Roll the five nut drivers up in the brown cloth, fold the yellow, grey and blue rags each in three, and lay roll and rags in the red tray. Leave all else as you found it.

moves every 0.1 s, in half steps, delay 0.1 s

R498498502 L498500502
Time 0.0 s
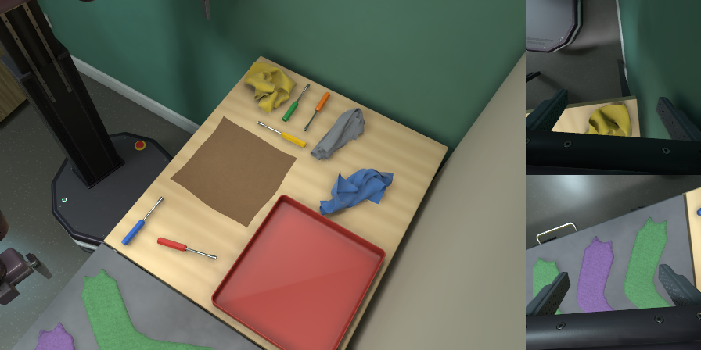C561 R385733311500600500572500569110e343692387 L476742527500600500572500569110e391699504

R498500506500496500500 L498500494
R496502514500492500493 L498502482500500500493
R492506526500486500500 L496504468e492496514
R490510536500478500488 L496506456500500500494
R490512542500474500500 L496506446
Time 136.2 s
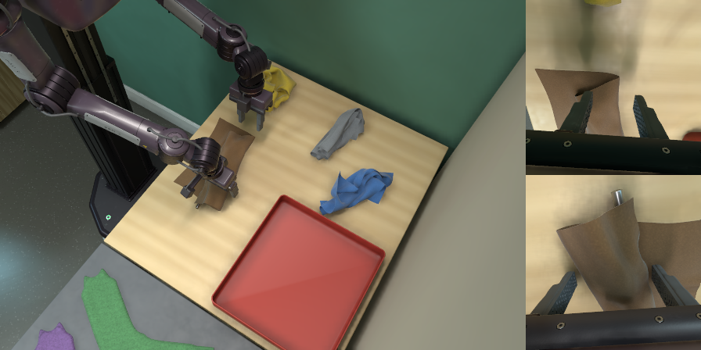C561 R476787402509598515416500554086e389701416 L498772443500599484584492447050e429700508

R496500502500500498492
R494500502500500498500
R494498504500500498493
hold
R496498502498500498493
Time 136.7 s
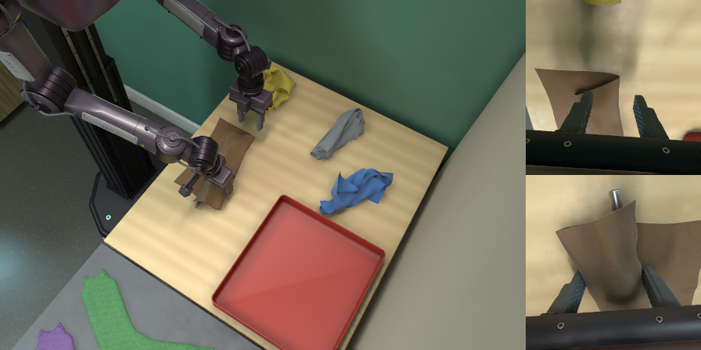C561 R476787402510598514416501554068e388702416 L498772443500599484584492447050e429700508

R496498502
R494498504498500498493
R494498504
R492498504498500496496
R494498502496500494500
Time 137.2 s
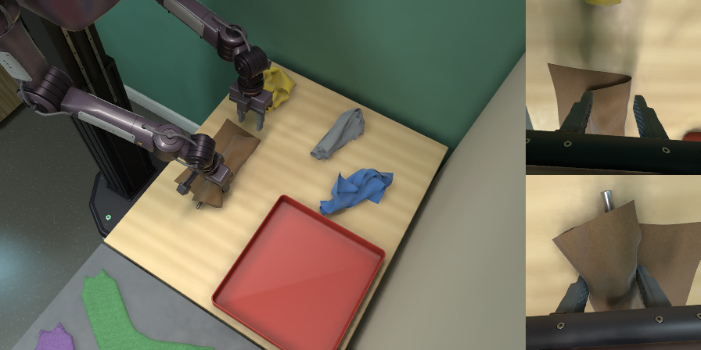C561 R475787403512598513416504554051e386702416 L498772443500599484584492447050e429700508

R494498504496500494496
R494498504496500494500
R494496504496500494495
R494496502496500494500
R496498502496500492497e484498506
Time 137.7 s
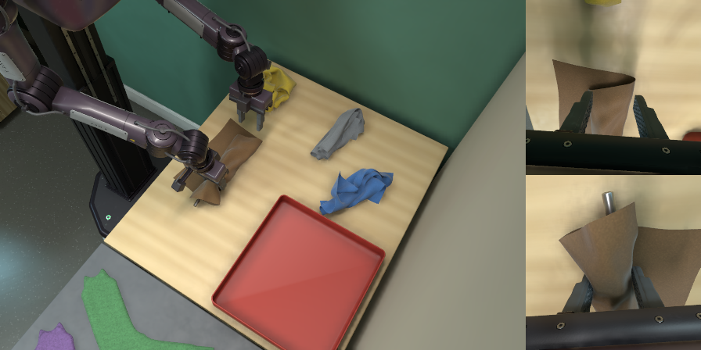C561 R474786404518598509416510553044e381702416 L498772443500599484584492447050e429700508

R496496502494500490500
R496496502492500488496
R496498502492500488500
R496496502492500488497
R496496502492500488500
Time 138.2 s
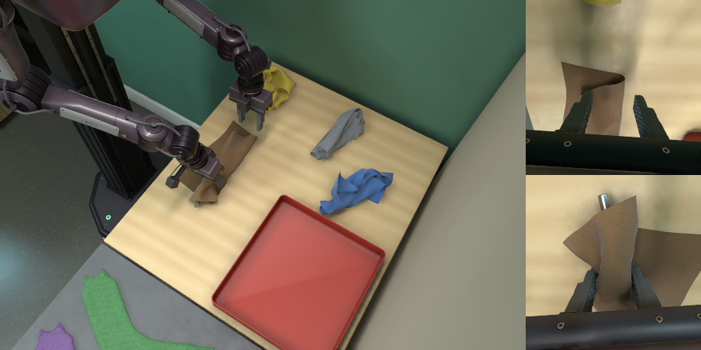C561 R473786404527596503418522552039e375701416 L498772443500599484584492447050e429700508

R498494502494500490500
R498496502494500492500
R498496502496500494500
hold
hold
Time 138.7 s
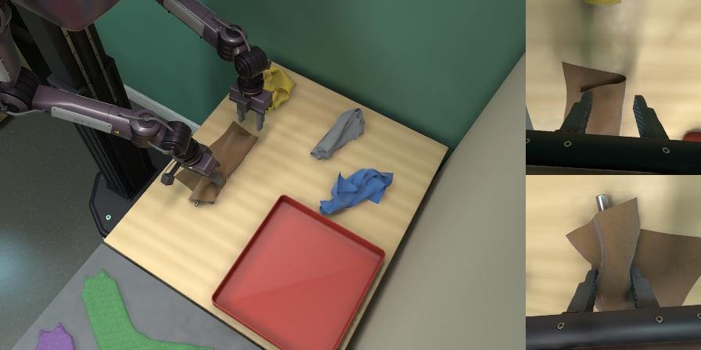C561 R472785404535594498420531551038e369700414 L498772443500599484584492447050e429700507

hold
hold
hold
R500498500500500500504
R500498500502500502510
R502498498504500504500
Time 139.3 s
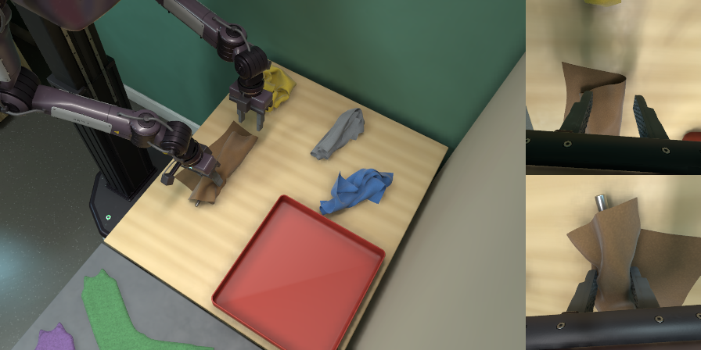C561 R473785404535594498420531551038e370700414 L498772443500599484584492447050e429700508

R504498498504500506518
R504498498504500508500
R502496498506498508526
R502496498506498508500
R500496498504500508530
